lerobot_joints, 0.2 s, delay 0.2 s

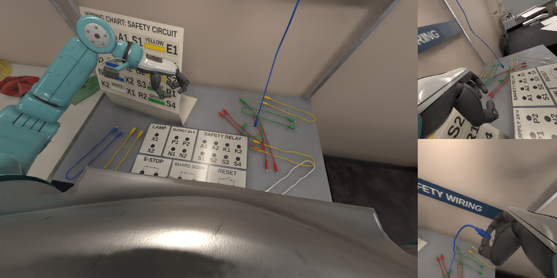R joints 129 42 -76 94 90 -96 74, 478 -180 1415, 8 30 -95, 97 -25 0, 1, tips 18 34 106, 19 57 107, 6 45 63. L joints 44 48 -32 112 89 -77 -12, 417 166 1073, -16 -20 -97, -49 87 -10, 11, tips 18 -29 107, 18 -65 108, 6 -43 74. Torso joints 390. Base. Camera 104 9 1425, 44 6 -90, 14 -99 0
{"right_j1.pos": 128.7, "right_j2.pos": 42.2, "right_j3.pos": -76.2, "right_j4.pos": 94.2, "right_j5.pos": 89.6, "right_j6.pos": -96.0, "right_j7.pos": 74.3, "right_grip.pos": 1, "right_thumb_x.pos": 17.9, "right_thumb_y.pos": 34.3, "right_thumb_z.pos": 105.9, "right_index_x.pos": 18.5, "right_index_y.pos": 56.8, "right_index_z.pos": 107.5, "right_middle_x.pos": 6.0, "right_middle_y.pos": 44.6, "right_middle_z.pos": 63.0, "left_j1.pos": 44.3, "left_j2.pos": 48.0, "left_j3.pos": -32.1, "left_j4.pos": 111.7, "left_j5.pos": 89.2, "left_j6.pos": -77.0, "left_j7.pos": -12.1, "left_grip.pos": 11, "left_thumb_x.pos": 17.7, "left_thumb_y.pos": -28.9, "left_thumb_z.pos": 106.7, "left_index_x.pos": 17.9, "left_index_y.pos": -65.5, "left_index_z.pos": 107.6, "left_middle_x.pos": 6.3, "left_middle_y.pos": -43.3, "left_middle_z.pos": 74.1, "t1.pos": 389.8, "forward.pos": 0.0, "left.pos": 0.0, "turn_left.pos": 0.0}

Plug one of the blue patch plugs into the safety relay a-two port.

{"right_j1.pos": 129.5, "right_j2.pos": 41.3, "right_j3.pos": -75.8, "right_j4.pos": 92.2, "right_j5.pos": 89.8, "right_j6.pos": -96.9, "right_j7.pos": 73.2, "right_grip.pos": 0, "right_thumb_x.pos": 18.7, "right_thumb_y.pos": 40.7, "right_thumb_z.pos": 102.6, "right_index_x.pos": 19.8, "right_index_y.pos": 50.1, "right_index_z.pos": 104.1, "right_middle_x.pos": 6.0, "right_middle_y.pos": 44.6, "right_middle_z.pos": 62.9, "left_j1.pos": 44.3, "left_j2.pos": 48.0, "left_j3.pos": -32.1, "left_j4.pos": 111.7, "left_j5.pos": 89.3, "left_j6.pos": -77.0, "left_j7.pos": -12.1, "left_grip.pos": 11, "left_thumb_x.pos": 18.0, "left_thumb_y.pos": -29.4, "left_thumb_z.pos": 106.7, "left_index_x.pos": 17.8, "left_index_y.pos": -65.4, "left_index_z.pos": 108.4, "left_middle_x.pos": 6.2, "left_middle_y.pos": -43.4, "left_middle_z.pos": 73.6, "t1.pos": 389.8, "forward.pos": 0.1, "left.pos": 0.1, "turn_left.pos": 0.0}
